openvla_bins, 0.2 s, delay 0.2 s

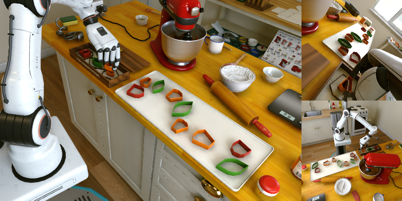R -193 -169 1174, -6 75 66, 75 46 -47, 26, tips 21 33 177, 21 98 178, 10 63 91, -14 60 81, -31 59 74. Base. Camera 1649, 6 -74 -67

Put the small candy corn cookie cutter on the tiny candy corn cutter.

129 128 128 128 128 128 20 128 128 128 128 128 128 128 128 128 128 128 128 128 128 128 128 128 128
